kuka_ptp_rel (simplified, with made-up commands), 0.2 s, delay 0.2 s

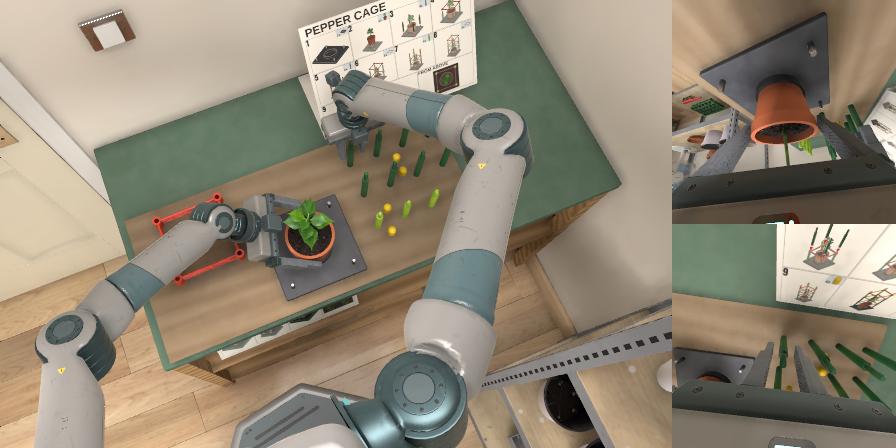R joints 70 55 -102 75 -95 60 -148, 607 -497 95, 0 0 -100, -18 -98 0, 38. L joints 60 -7 -100 59 110 -43 112, 478 -307 99, -30 -64 -71, 91 -42 0, 120. Torso joints 911. Base. Camera 114 -140 1428, 26 -16 -95, -54 -84 0

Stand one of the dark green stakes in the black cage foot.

R: GRIP(0.0)
L: PTP_REL {A1 0.41, A2 0.65, A3 0.02, A4 0.98, A5 -0.04, A6 -0.02, A7 0.42}
L: GRIP(127.6)
